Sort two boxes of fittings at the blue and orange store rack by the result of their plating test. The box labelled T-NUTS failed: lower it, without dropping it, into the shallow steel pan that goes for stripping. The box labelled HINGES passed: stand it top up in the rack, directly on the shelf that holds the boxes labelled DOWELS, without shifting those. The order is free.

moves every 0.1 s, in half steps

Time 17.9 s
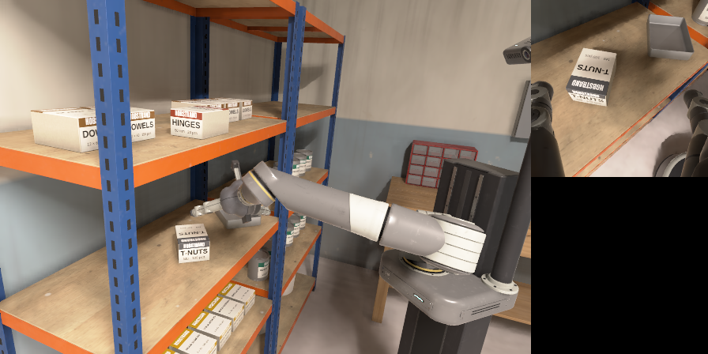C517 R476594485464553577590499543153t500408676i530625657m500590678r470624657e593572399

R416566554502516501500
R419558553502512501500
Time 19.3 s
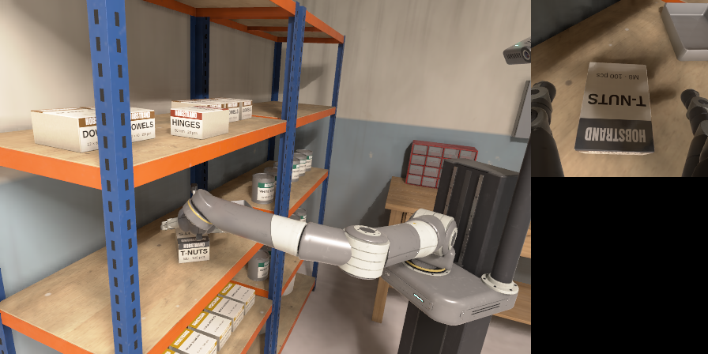C517 R449619505474553581595500531148t500413677i530625657m500584678r470624657e561588419

R497552510t500510499m500489499
R497540505t500508499m500489499
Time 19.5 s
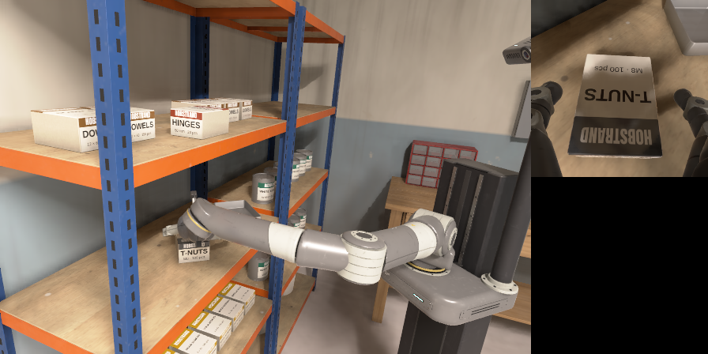C517 R449624506474553581595500531134t500420676i530625657m500577678r470624657e560592419

R498528503t500507500m500488500
R500512500t500506500m500487500
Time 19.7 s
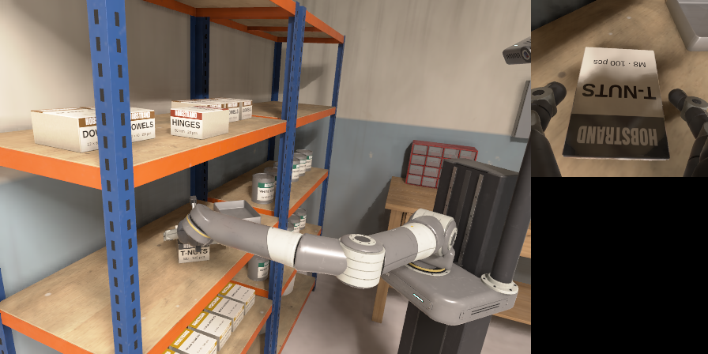C517 R448628506474553581595500531122t500424676i530625657m500569678r470624657e560593419

Rt500507500m500487501
R500500500t500507499m500488500
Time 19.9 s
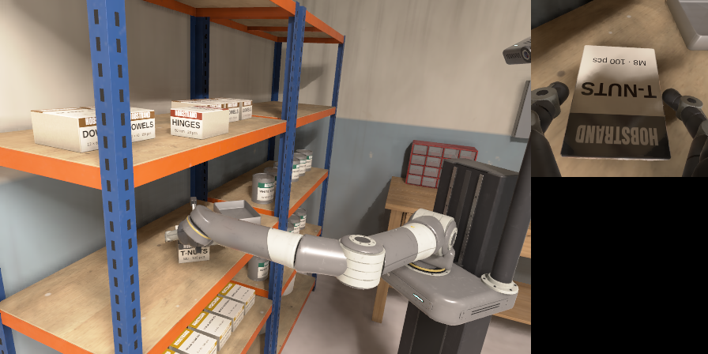C517 R448628506474553581595500531111t500428676i530625657m500561678r470624657e560594419

Rt500508499m500488500
R500500500t500509500m500501500
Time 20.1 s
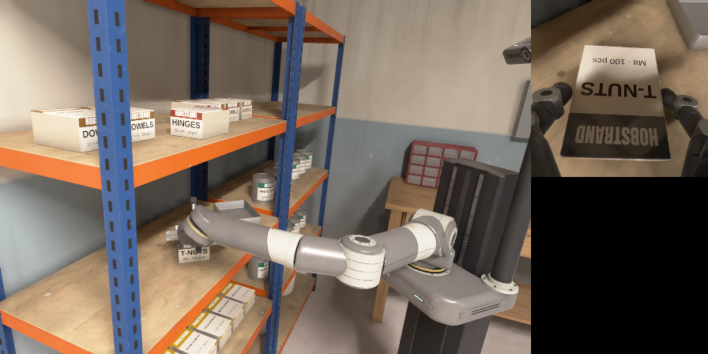C517 R448628506474553581595500531101t500432676i530625657m500557678r470624657e560594419

Rt500509500m500502500
Rt500502501m500492500
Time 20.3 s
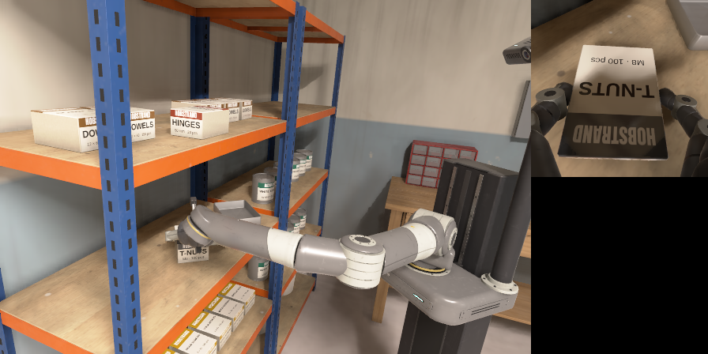C517 R448628506474553581595500531099t500435676i530625657m500557678r470624657e560594419

Rt500513501i500496503m500472497r500495504
Rt500524499i500493506m500456491r500493506
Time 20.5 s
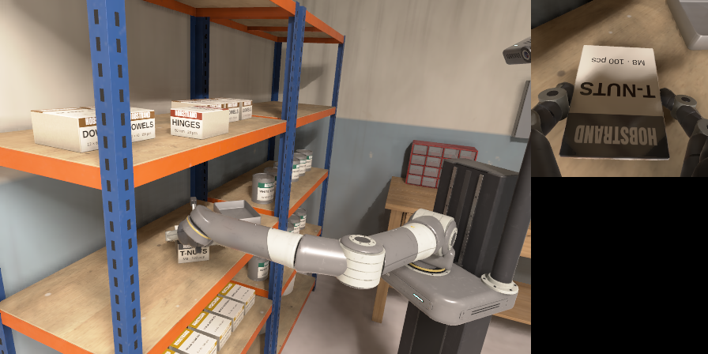C517 R448628506474553581595500531095t500436676i530624658m500554678r470623658e560594419

Rt500531498i500492506m500454489r500492506
Rt500534496i500492506m500452487r500492506
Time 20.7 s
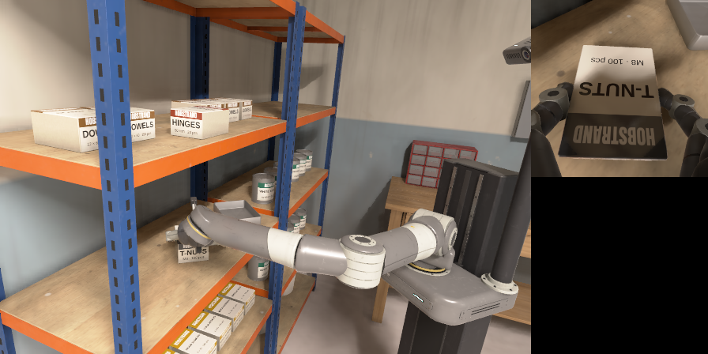C517 R448628506474553581595500531092t500437676i530619662m500552678r470618662e560594419

Ri500492506r500492506
Ri500492505r500492505
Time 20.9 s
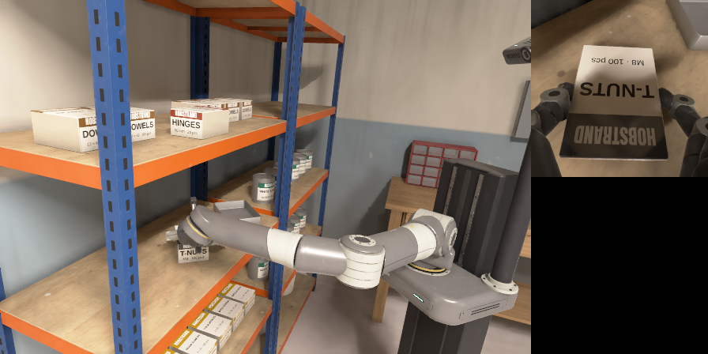C517 R448628506474553581595500531092t500438676i530614665m500553678r470614665e560594419

Rt500531497i500492505m500451487r500492505
Ri500492505r500492505
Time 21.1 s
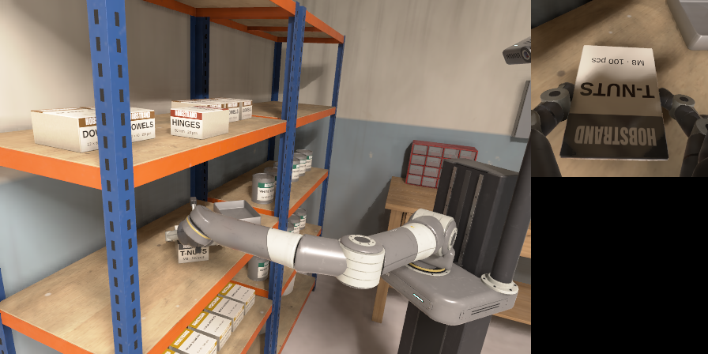C517 R448628506474553581595499531091t500438676i530609669m500553678r470608668e560594419

Ri500492505r500492505
Ri500492505r500492504
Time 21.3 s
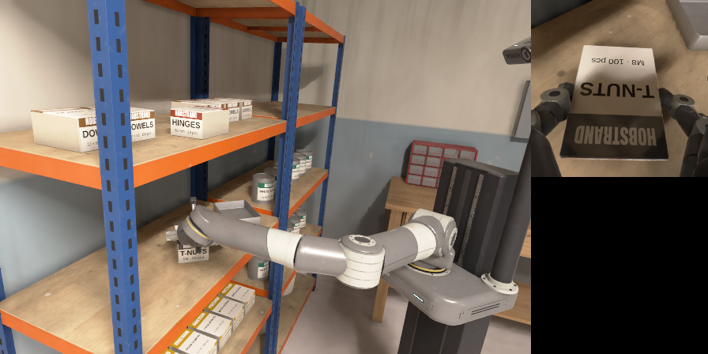C517 R448628506474553581595499531091t500438676i530604672m500553678r470604671e560594419

Ri500492504r500492504
R500496500r500493503
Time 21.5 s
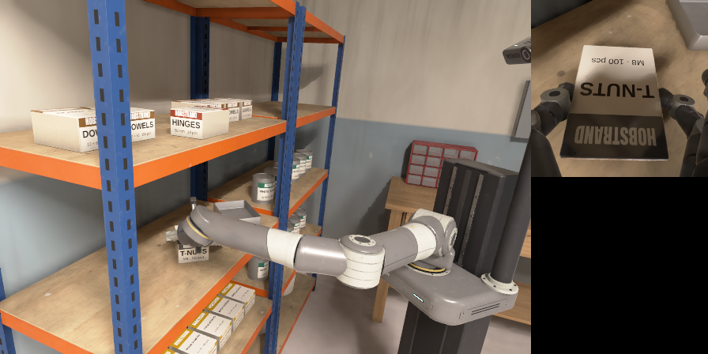C517 R448628506474553581595499531091t500438676i530600674m500553678r470599674e560594419

R501484503501500503500
R504468509i500497501
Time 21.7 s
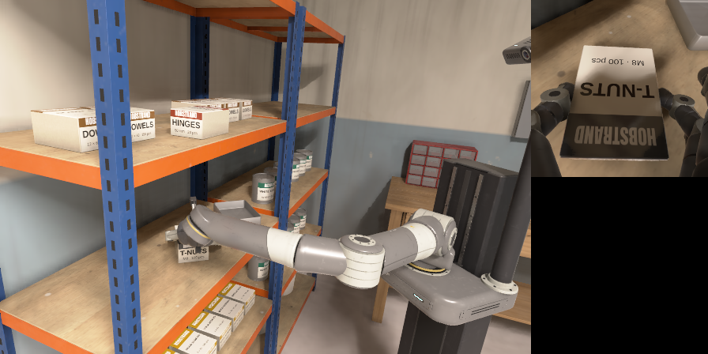C517 R448627506474553581595500531091t500438676i530597675m500553678r470596675e560593419

R510454522499498502500
R517450539500496500500
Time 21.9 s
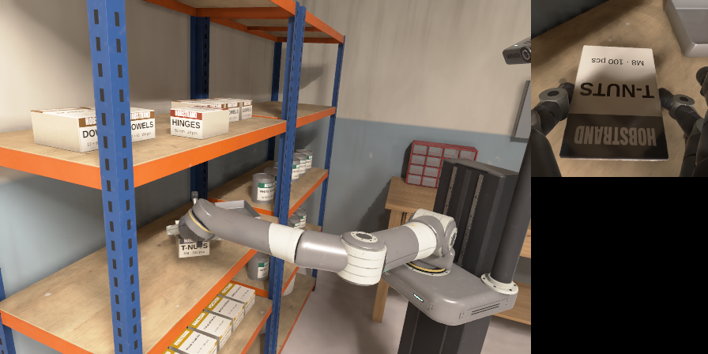C517 R449623509473553580595501531091t500438676i530595676m500552678r470595676e560590419

R523456561500496500500
R529466579500496500500
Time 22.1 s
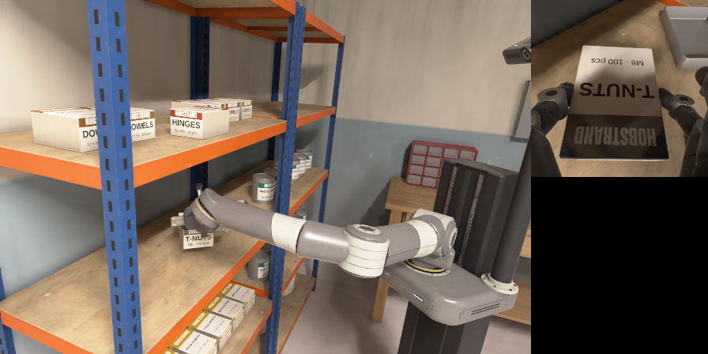C517 R451618515472553580594500533091t500438676i530594676m500552678r470595676e561586419

R532472590502496501500
R532476590502496501500
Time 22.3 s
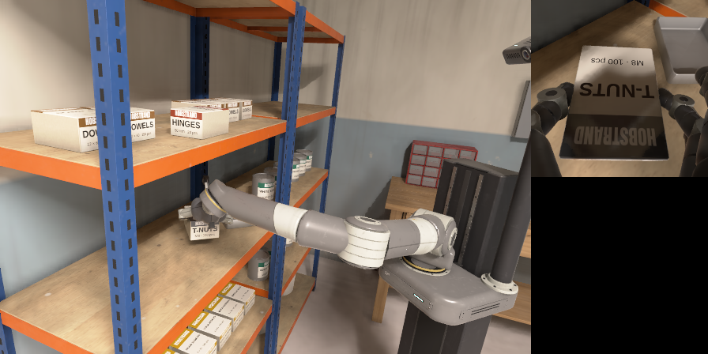C517 R455615525470553580594500535091t500438676i530594676m500552678r470595676e561581420

R532478590500496500500
R533478592
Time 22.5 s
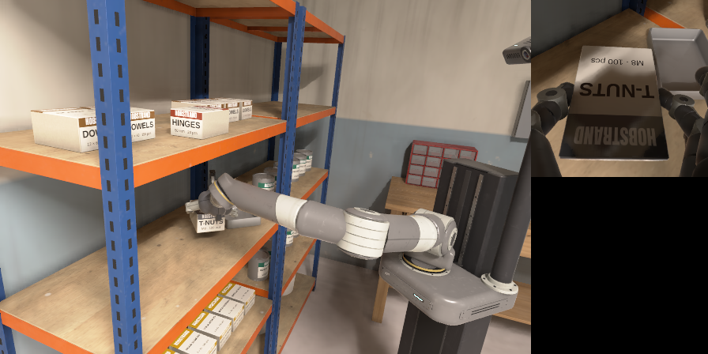C517 R458613535469553579593500536091t500438676i530594676m500552678r470595676e560576423

R533480592500498500500
R532484590
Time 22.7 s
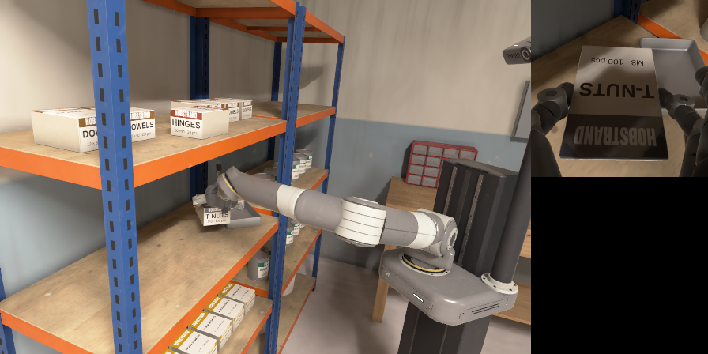C517 R462611545469553579593500537091t500438676i530594676m500552678r470595676e559571427

R534488591501498503500
R535494592
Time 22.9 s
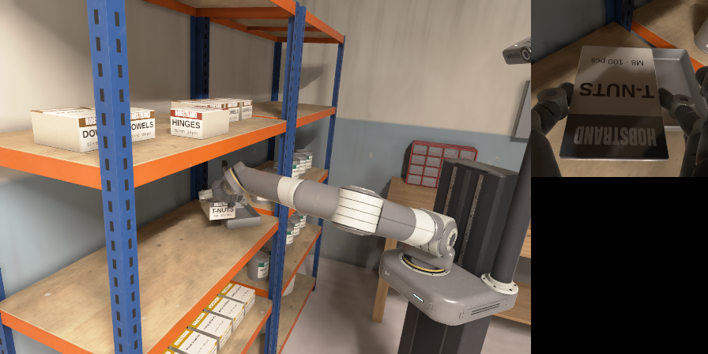C517 R465610555468553578593501538091t500438676i530594676m500552678r470595676e558566432

R535498592
R535500589500498500500
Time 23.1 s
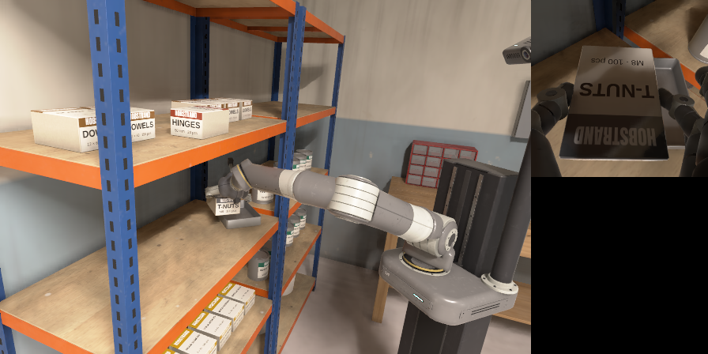C517 R469610566467553579593501538091t500438676i530594676m500552678r470595676e556562438

R536500583
R537500576
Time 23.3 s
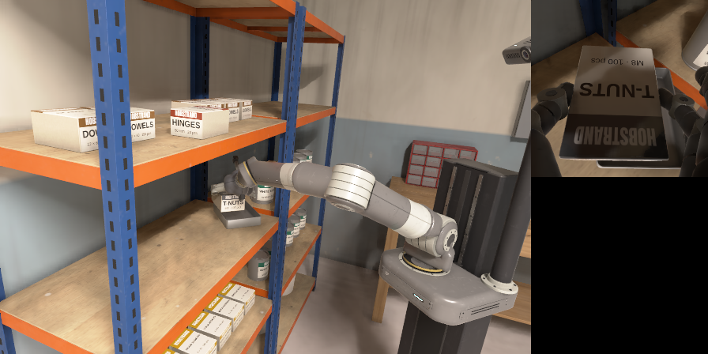C517 R473610576467553578592500539091t500438676i530594676m500552678r470595676e556557444

R534504561
R532510546
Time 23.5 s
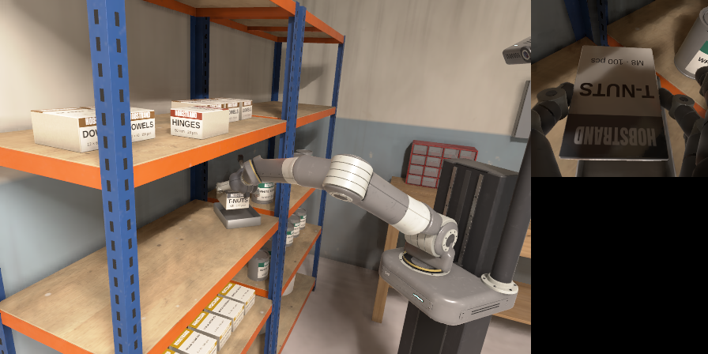C517 R477611583467553578592501539091t500438676i530594676m500552678r470595676e555553450

R527510529
R521508516
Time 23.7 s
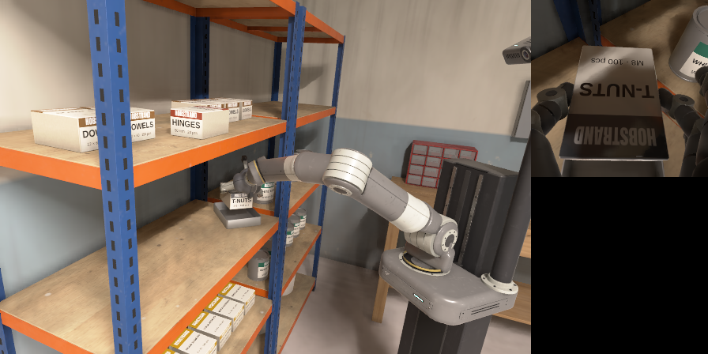C517 R480613586467553578592501539091t500438676i530594676m500552678r470595676e556550453

R512504507
hold
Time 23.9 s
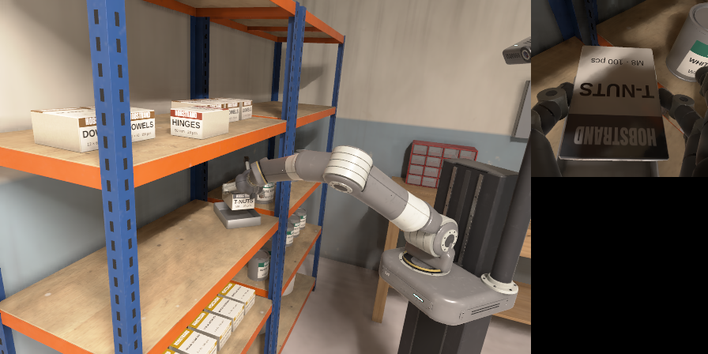C517 R482614588467553578592501539091t500438676i530594676m500552678r470595676e556550454

hold
hold
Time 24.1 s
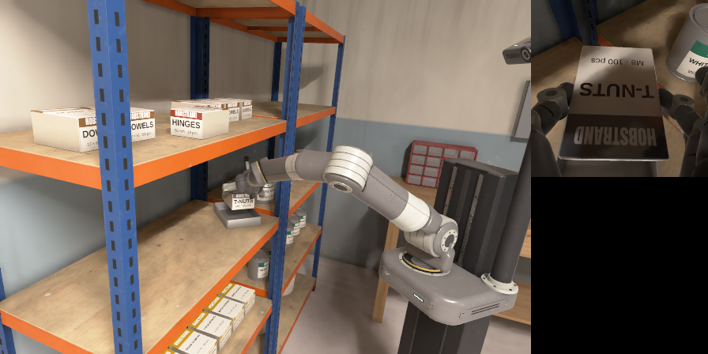C517 R481613587467553578592501539091t500438676i530594676m500552678r470595676e556550454

R500514500
R500532500501500498500
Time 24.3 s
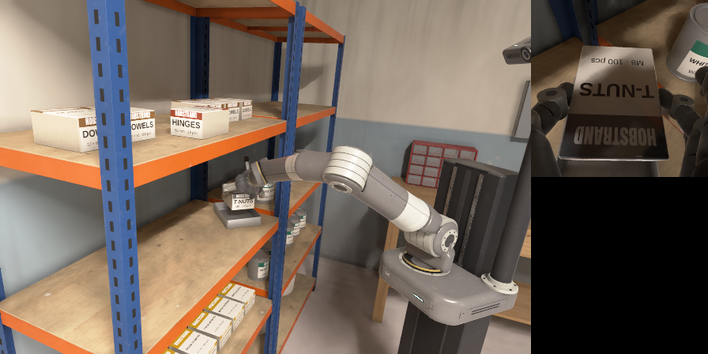C517 R481615588467553578592501539091t500438676i530594676m500552678r470595676e556550454

R501544498
R501546498
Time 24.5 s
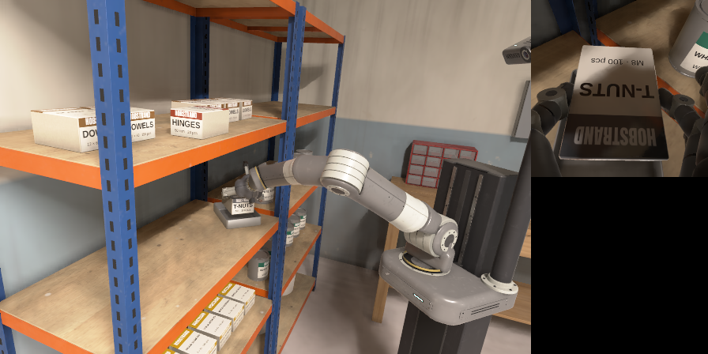C517 R481620587467553578592500539091t500438676i530594676m500552678r470595676e554552454

R503538499
R503530499
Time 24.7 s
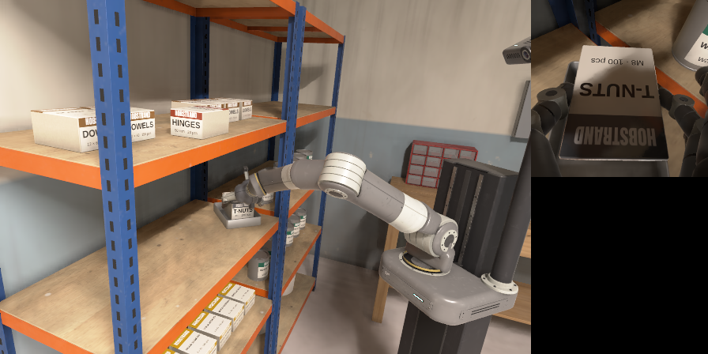C517 R481625588467553578592500539091t500438676i530594676m500552678r470595676e553554454

R501518498
R499508497
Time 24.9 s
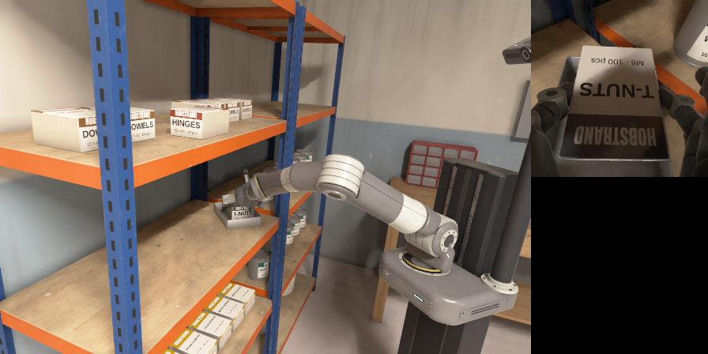C517 R481627587467553578592500539091t500438676i530594676m500552678r470595676e552555454

R500500500
hold
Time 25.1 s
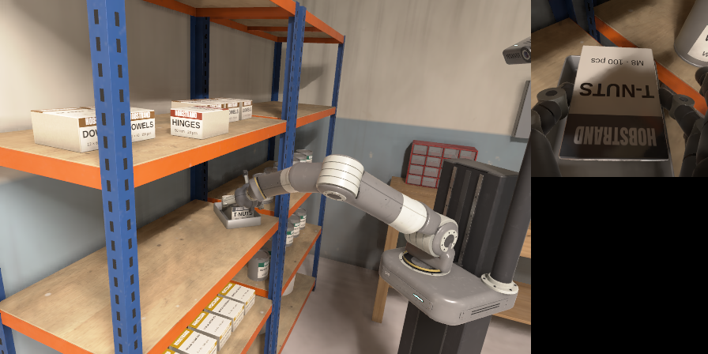C517 R481627588467553578592499539092t500438676i530594676m500552678r470595676e552556454

hold
R500500500t500524499m500463493
Rt500508500m500487499
R500498500t500499500m500501500
R500496500t500498500m500502500
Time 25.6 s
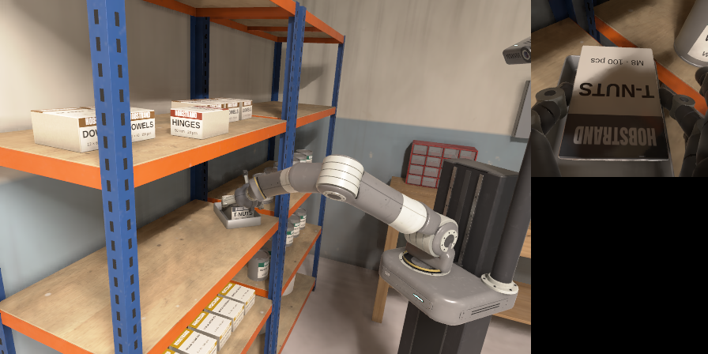C517 R481627588467553578592499539095t500436676i530594676m500554678r470595676e552556454

Rt500498500m500502500
R500494500t500497500m500503500
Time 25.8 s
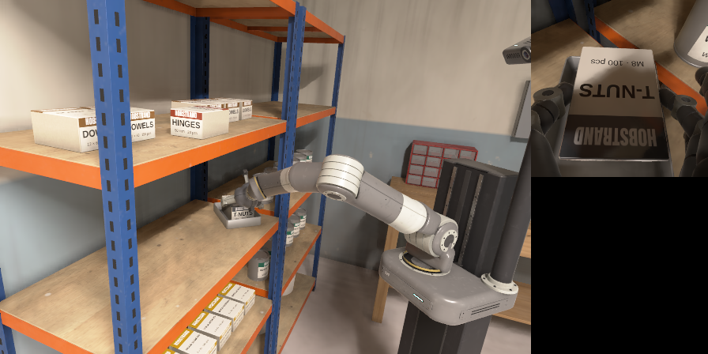C517 R481627588467553578592500539098t500435676i530594676m500556678r470595676e552555454

R500486500t500488501i500514493m500520500r500513493
R498474499t500473499i500520489m500529499r500520489
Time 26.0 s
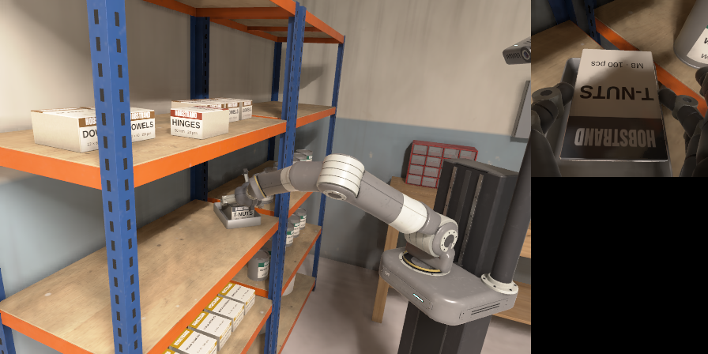C517 R481625588467553578592500539106t500431676i530597675m500561678r470597675e552555454

R496458500499498502500t500480501i500522486m500530499
R487446502502496501500t500489501i500516489r500517489
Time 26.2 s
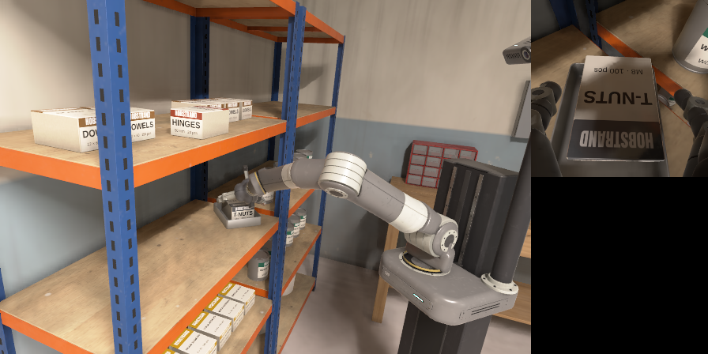C517 R481621587466553578592500539146t500413676i530612667m500583678r470612667e554553454

R469436505503492502500t500494499i500511491m500508500r500511492e513470517
R446434502503486502500t500496499i500507494r500508493
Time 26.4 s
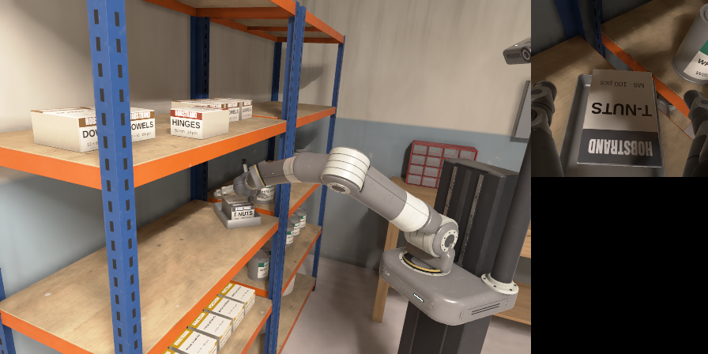C517 R477614588464551578591500542153t500411677i530622660m500591677r470621660e555550456

R432448491507480504500r500503497
R433466473509478505500i500503497r500504496
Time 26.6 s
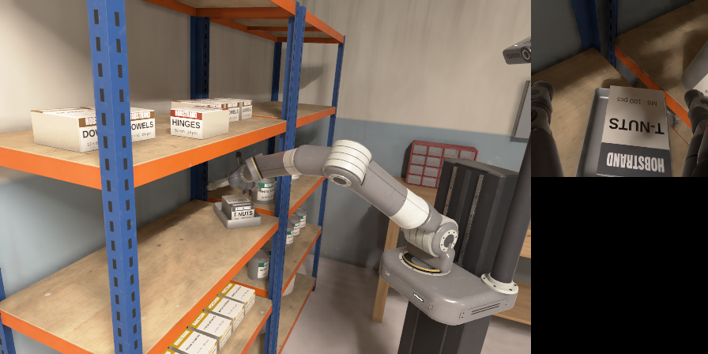C517 R470608587458549576588500548153t500408676i530620661m500591678r470620661e556547459

R481478445507486504500i500503497r500505496
R541484424
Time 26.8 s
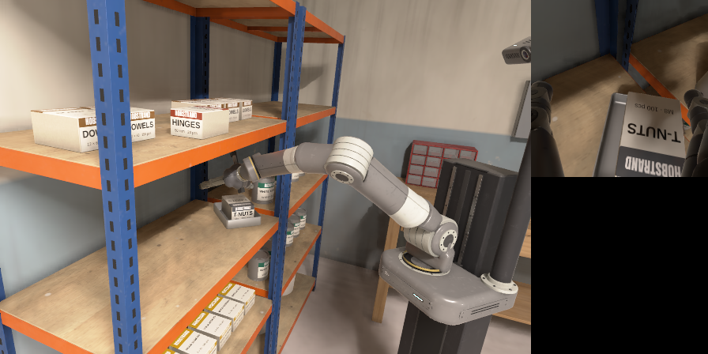C517 R466606582453547575585500553153t500407676i530619662m500591678r470621660e559544457

R575488416499502502500i500503497r500504496
R581496422496504500500i500503497
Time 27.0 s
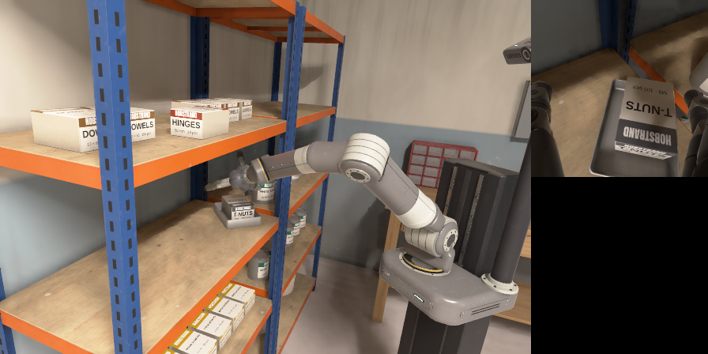C517 R474604572452546575585500553153t500407676i530618662m500591678r470624658e566540448

R576508428497504498500i500506494r500501499
R572512435
